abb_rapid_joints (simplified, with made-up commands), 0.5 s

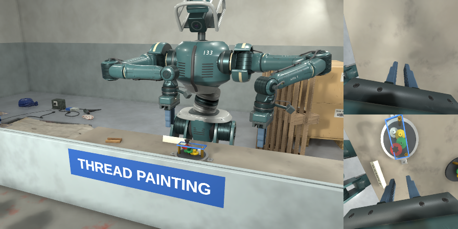R joints 86 21 -89 109 -94 92 -3, 375 -22 131, 0 -1 -100, 100 2 0, 30. L joints 106 72 -116 112 90 -79 -60, 400 352 111, -1 1 -100, 99 -16 -1, 18. Torso joints 432. Base. Camera 1386 419 492, -88 -38 -28, -39 92 0
T_ROB_R: MoveAbsJ [85.6,20.5,-88.7,109.1,-94.1,91.7,-2.9], v10, fine, tool0;
T_ROB_R: g_MoveTo 29.6;
T_ROB_L: MoveAbsJ [105.7,72.2,-115.7,112.3,90.0,-79.0,-59.9], v10, fine, tool0;
T_ROB_L: g_MoveTo 17.9;
Set_torso [432.1];
Set_base [0.0,0.0,0.0];

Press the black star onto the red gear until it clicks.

Stop;
